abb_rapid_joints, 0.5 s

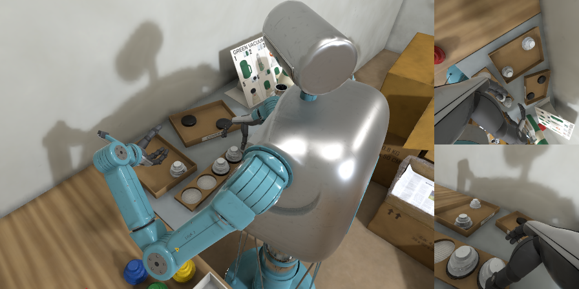R joints -7 49 -28 140 11 -62 75, 338 -170 947, 8 44 -90, 98 -18 0, 88, tips 15 -5 124, 21 98 126, 4 98 125. L joints 31 30 -8 111 87 -97 136, 432 126 1136, 6 -100 0, -1 0 100, 86, tips 15 4 124, 21 -97 125, 4 -97 126. Torso joints 399. Base. Camera -115 601 1796, 41 -59 -70, -83 -56 -1
T_ROB_R: MoveAbsJ [-6.7,48.6,-27.6,140.0,11.1,-62.4,74.7], vmax, fine, tool0;
T_ROB_R: g_MoveTo 87.7;
T_ROB_R: Set_thumb [15.4,-4.7,124.4];
T_ROB_R: Set_index [20.9,98.2,125.5];
T_ROB_R: Set_middle [3.8,98.0,125.4];
T_ROB_L: MoveAbsJ [30.8,30.0,-7.8,111.4,87.4,-97.0,135.8], vmax, fine, tool0;
T_ROB_L: g_MoveTo 86.1;
T_ROB_L: Set_thumb [15.0,4.0,124.3];
T_ROB_L: Set_index [21.4,-97.0,125.5];
T_ROB_L: Set_middle [4.1,-97.4,125.5];
Set_torso [399.5];
Set_base [0.0,0.0,0.0];

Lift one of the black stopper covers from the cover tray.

T_ROB_R: MoveAbsJ [1.6,39.5,-26.9,137.2,5.7,-85.8,81.9], vmax, fine, tool0;
T_ROB_R: g_MoveTo 87.3;
T_ROB_R: Set_thumb [15.6,-4.4,124.5];
T_ROB_R: Set_index [21.0,98.8,125.5];
T_ROB_R: Set_middle [3.7,98.2,125.4];
T_ROB_L: MoveAbsJ [30.8,30.0,-7.8,111.4,87.4,-97.0,135.7], vmax, fine, tool0;
T_ROB_L: Set_thumb [14.8,3.9,124.3];
T_ROB_L: Set_index [21.4,-96.7,125.4];
T_ROB_L: Set_middle [4.1,-98.1,125.5];
Set_base [0.0,-0.1,0.0];
